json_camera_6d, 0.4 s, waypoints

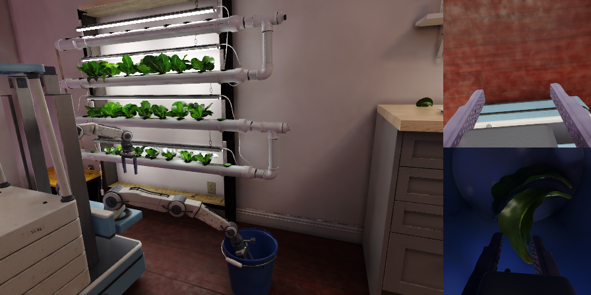R 165 633 1362, 48 87 9, 41 -32 86, 34. L -598 160 1720, 3 97 24, 92 7 -39, 80. Camera 1065, -3 -97 -24
{"right": {"position": [0.165, 0.633, 1.362], "rotation": [-0.775, 0.376, 0.508, 0.408, -0.316, 0.857], "gripper": 0.034}, "left": {"position": [-0.598, 0.160, 1.720], "rotation": [0.394, -0.237, 0.888, 0.918, 0.066, -0.390], "gripper": 0.080}}

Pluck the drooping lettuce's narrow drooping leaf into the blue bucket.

{"right": {"position": [0.164, 0.600, 1.353], "rotation": [-0.775, 0.376, 0.508, 0.408, -0.316, 0.857], "gripper": 0.034}, "left": {"position": [-0.598, 0.160, 1.720], "rotation": [0.394, -0.237, 0.888, 0.918, 0.066, -0.390], "gripper": 0.080}}
